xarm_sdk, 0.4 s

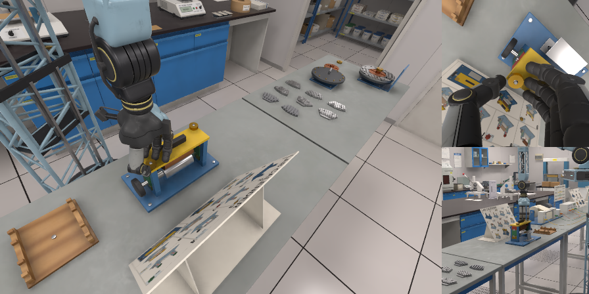R 482 -232 176, 0 0 -100, -1 100 0, 33, tips 0 -29 176, 30 26 178, 0 27 178, -30 26 178. Camera 700 -562 626, -8 70 -71, 97 20 9
arm.set_servo_cartesian([481.9, -231.8, 175.8, 180.0, -0.1, -179.3])
arm.set_gripper_position(183)
arm.move_thumb(0.0, -29.2, 175.9)
arm.move_index(30.3, 26.5, 178.0)
arm.move_middle(0.0, 26.8, 178.0)
arm.move_ring(-30.3, 26.4, 177.7)

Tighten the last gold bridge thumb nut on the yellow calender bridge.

arm.set_servo_cartesian([493.0, -236.4, 177.8, 180.1, -0.1, -179.5])
arm.set_gripper_position(110)
arm.move_thumb(0.0, -18.1, 172.9)
arm.move_index(30.3, 20.5, 177.1)
arm.move_middle(0.0, 20.9, 177.0)
arm.move_ring(-30.3, 21.4, 176.7)
